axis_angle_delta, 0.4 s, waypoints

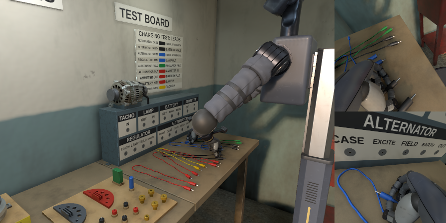R 565 -39 -4, 21 25 -95, 77 -63 0, 2, tips 18 33 106, 19 58 108, 6 44 74, -10 40 66, -22 39 59. L 324 36 -4, -27 -6 -96, -19 98 0, 3, tips 18 -33 106, 18 -59 108, 7 -43 74, -10 -40 66, -22 -39 59. Base. Camera -129 1115 496, 59 -78 -21, -80 -60 0

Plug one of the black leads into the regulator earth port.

right position: 0.0 0.0 0.2; rotation: 0.97 0.17 -0.16 0.5; gripper: 0.0; thumb: 0.2 1.9 -1.0; index: 0.3 -1.7 -1.1; middle: 0.0 0.0 -0.5; ring: 0.0 0.0 -0.5; little: 0.1 0.0 -0.3
left position: 0.0 0.1 0.1; rotation: 0.72 0.26 0.65 0.5; gripper: 0.1; thumb: 0.3 -2.4 -1.4; index: 0.4 2.2 -1.5; middle: 0.0 0.0 -0.5; ring: 0.0 0.0 -0.5; little: 0.1 -0.1 -0.3
base: 0.0 0.0 0.0
